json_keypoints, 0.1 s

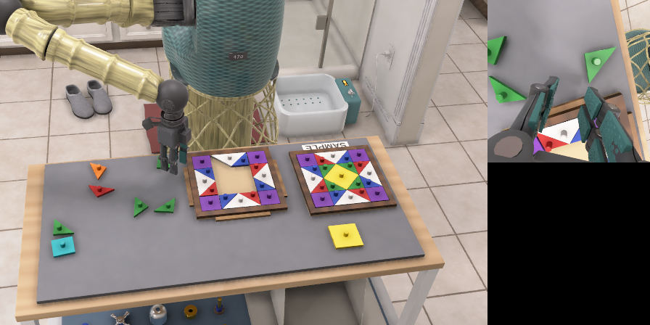R 524 -237 921, 0 0 -100, -80 60 0, 40. Base. Camera 1800 -341 2124, -71 17 -68, 18 98 6
{"arm": {"points": [524.0, -237.0, 1041.1, 548.4, -254.5, 921.1, 500.5, -218.6, 921.1]}, "base": [0.0, 0.0, 0.000]}

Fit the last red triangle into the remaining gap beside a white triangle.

{"arm": {"points": [527.0, -285.9, 1040.5, 548.9, -306.9, 920.6, 506.0, -265.1, 920.4]}, "base": [0.1, 0.0, 0.000]}
